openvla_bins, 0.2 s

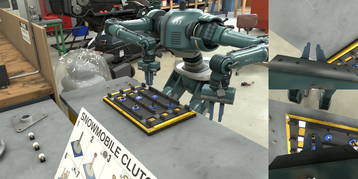R 80 -36 1323, 4 91 41, 84 18 -50, 12. L 306 104 929, 4 92 39, -89 -14 43, 21. Base. Camera 585, -5 -91 -40

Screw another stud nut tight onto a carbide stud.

135 137 106 124 57 98 0 128 128 128 128 128 128 48 128 128 128
